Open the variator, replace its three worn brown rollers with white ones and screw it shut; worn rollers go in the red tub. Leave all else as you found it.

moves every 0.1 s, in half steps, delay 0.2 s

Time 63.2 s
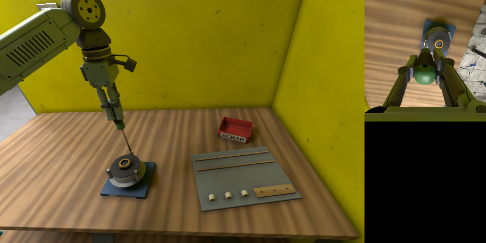C537 R448567359500600500473500404031e395541295

R504500501500616500500
R504498499500616502500e502496500
R504502497500618500500e500496498
R502502498500608500500
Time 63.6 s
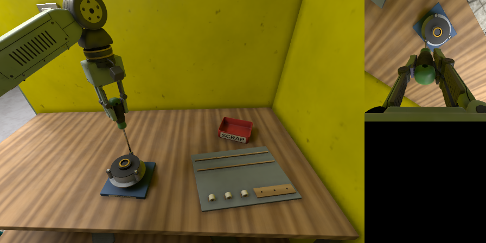C537 R449567359500600500409500458031e395542296

R500508500500566500500
R502512500500524500500
hold
hold
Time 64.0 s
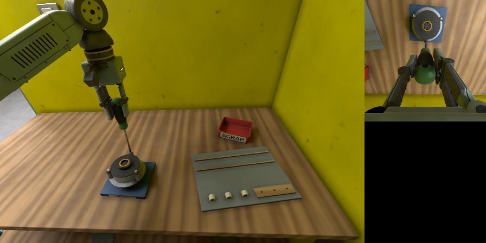C537 R449568359500600500400500508031e395544297

hold
R498506502500452500500
R498506502500402500500
R496506503500382498500
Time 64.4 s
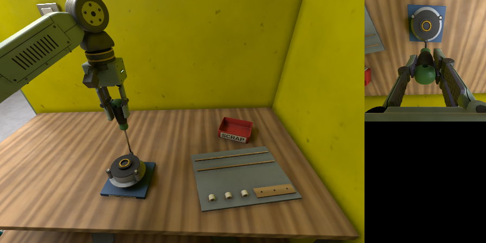C537 R449568358500600500400500506031e395543296

R496506501500380498500e499470478
R496506501500382500500
R498506500498382500500
R496506499498380500500e500478486
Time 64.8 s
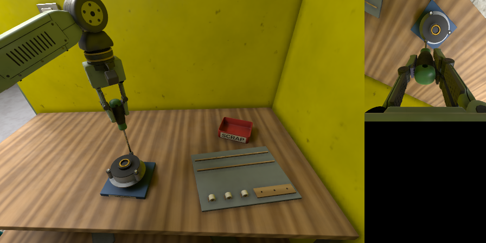C537 R449568359500600501437500422031e395536292

R498506498500382500500e497490490
R497506496500382500500e496504499
R497506496500380500500e497500496
R499506496500382498500e496504499
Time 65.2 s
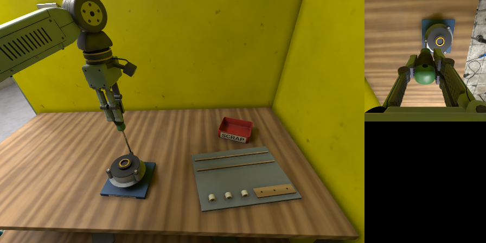C537 R448568358500600501519501402031e395534290

R500506498500382498500e497498496
R502506498498380498500e498502500
R502506498498380498500e498500498
R502506498500382500500e496506503
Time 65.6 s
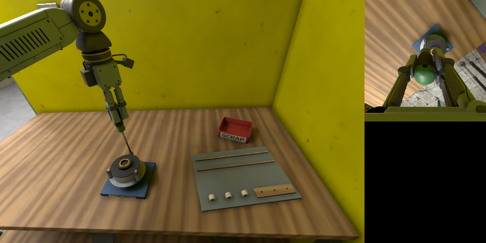C537 R448568358500600500587500451031e395533289

R504506497500380498500e496506501
R504506497500380498500e498506502
R504506499500380498500e500500500
R504506501500382498500e500502502
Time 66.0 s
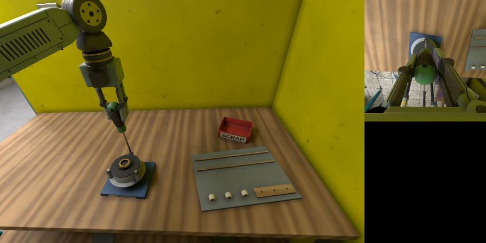C537 R448568357500600501597500525031e395533289

R504506501500384498500e499508506
R504506501500382498500e500502502
R504504501500388498500e502498500
R502498502500430500500e501506506
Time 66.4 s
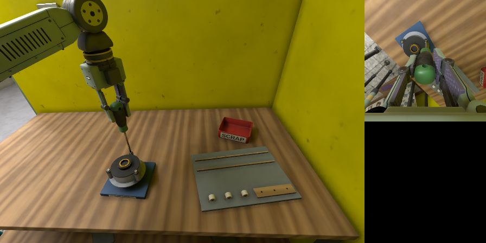C537 R449568357500600500534500594031e395533290

R500492502500480500500
R498492500500542498500
R498494498500590500500
R498498498500612500500
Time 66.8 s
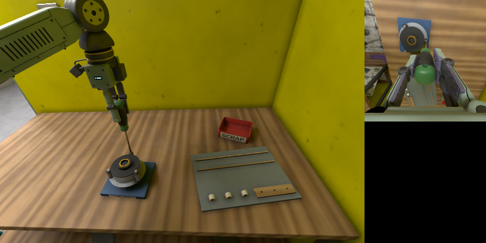C537 R449567357500600500518500598031e395535291

R498500498500614500500
R496500499500614500500
R496500501500616502500e501510506
R496500503500616502500e502500502
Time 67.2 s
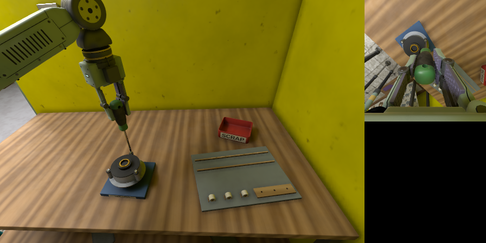C537 R449566357501600500586499552031e394541294

R498498502500614500500e500502502
R498500502500614500500e500498500
R498500502500616500500
R498500502500618500500e502496500
